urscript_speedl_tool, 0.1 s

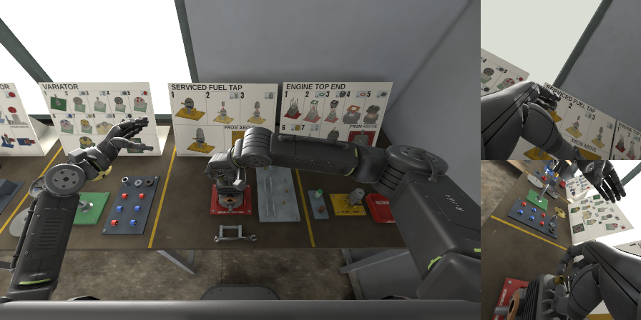R -56 493 303, 0 100 0, -91 0 42, 5, tips 10 27 90, 20 52 93, 5 36 60, -8 33 54, -18 33 48. L -255 377 376, 90 22 38, 35 17 -92, 81, tips 13 10 103, 18 -89 104, 3 -89 105, -11 -90 102, -24 -88 86. Base. Head 0 53. Camera 676, 0 80 60, 100 0 0

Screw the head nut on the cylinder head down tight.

speedl(in_tool([0.000, 0.000, 0.000, 0.00, 0.00, 0.00]), a=5) # right
rq_move(255) # right
set_thumb([0.018, 0.013, 0.003]) # right
set_index([0.008, -0.031, -0.008]) # right
set_middle([0.000, 0.000, 0.000]) # right
set_ring([0.000, 0.000, 0.000]) # right
set_little([0.000, 0.000, 0.000]) # right
speedl(in_tool([0.000, 0.000, 0.000, 0.00, 0.00, 0.00]), a=5) # left
rq_move(0) # left
set_thumb([0.000, 0.000, 0.000]) # left
set_index([0.000, 0.000, 0.000]) # left
set_middle([0.000, 0.000, 0.000]) # left
set_ring([0.000, 0.000, 0.000]) # left
set_little([0.000, 0.000, 0.000]) # left
set_base([0.000, 0.000, 0.00])
set_head([0.00, 0.00])
